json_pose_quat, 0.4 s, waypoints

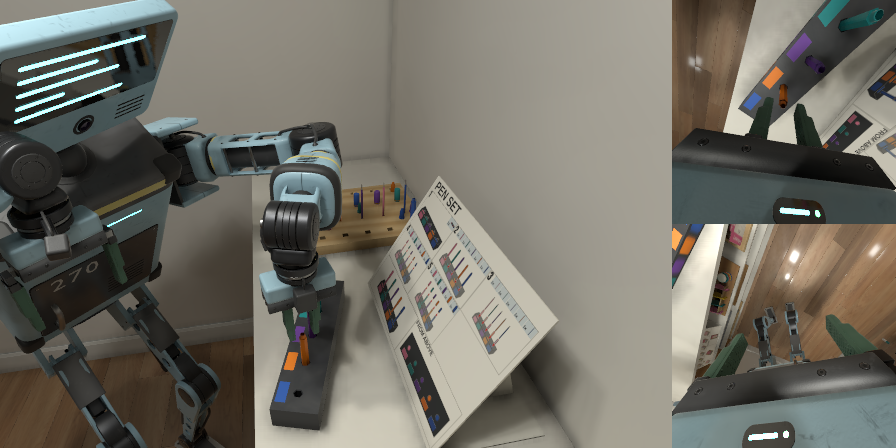R 347 -115 1065, 0 0 -100, 0 -100 0, 110. L 554 119 931, 0 -1 -100, 50 86 -1, 30. Base. Camera 952 -259 1489, -54 65 -54, 79 62 -4
{"right": {"position": [0.347, -0.115, 1.065], "rotation": [0.000, 1.000, 0.000, 0.000], "gripper": 0.110}, "left": {"position": [0.554, 0.119, 0.931], "rotation": [0.000, 0.260, 0.966, -0.003], "gripper": 0.030}, "base": [0.000, 0.000, 0.000]}

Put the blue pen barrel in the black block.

{"left": {"position": [0.544, 0.183, 0.958], "rotation": [-0.001, 0.335, 0.942, -0.001]}}
